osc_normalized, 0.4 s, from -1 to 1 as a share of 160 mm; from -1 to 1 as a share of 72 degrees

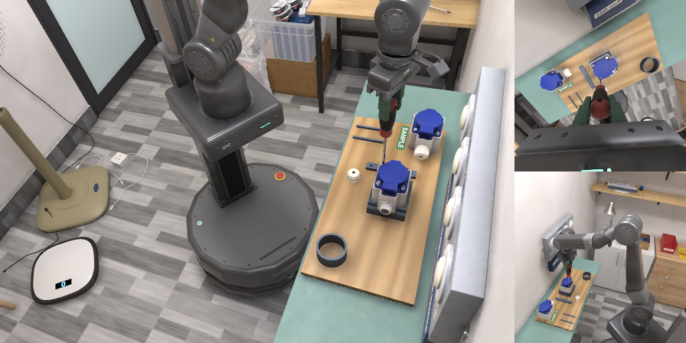R 519 183 1094, 0 0 -100, 24 -97 0, 31. Base. Camera 1000 -320 1750, -60 23 -77, 52 84 -15

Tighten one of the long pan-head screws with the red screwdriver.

[-0.010, -0.004, -0.004, 0.000, 0.002, 0.638, 1.00, 0.000, 0.000, 0.000]
